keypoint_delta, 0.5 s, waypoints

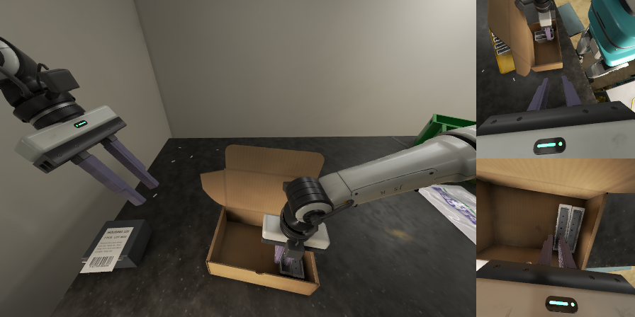R 120 477 185, 1 100 3, 98 0 -18, 15. L -193 249 223, 49 87 -9, -18 0 -98, 34. Base. Head 0 37. Camera 529, 0 60 80, 100 0 0

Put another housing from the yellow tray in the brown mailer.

R541373490493498512494500515 L500500500 B500500500 E500500
